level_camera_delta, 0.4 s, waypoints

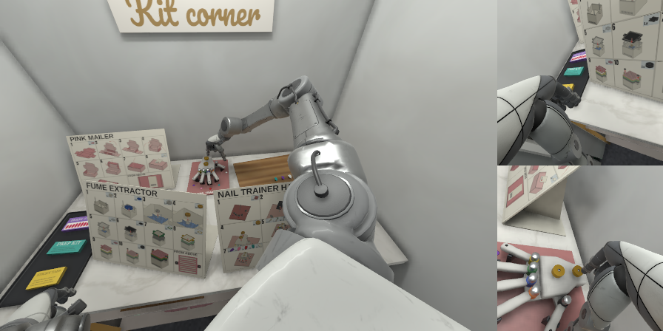R -179 561 710, 0 100 0, -87 0 50, 65, tips 10 -5 134, 16 105 136, 7 47 81, -11 43 71. L -412 527 58, 0 100 0, 80 0 -61, 104, tips 9 10 133, 25 -112 135, 6 -113 135, -11 -113 131. Base. Head -53 41. Camera 659, 0 66 75, 100 0 0

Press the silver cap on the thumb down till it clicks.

R499505502500473500484t502511500i500489499m499500501r500500500 L500500500500500500500 B500500500 E501500
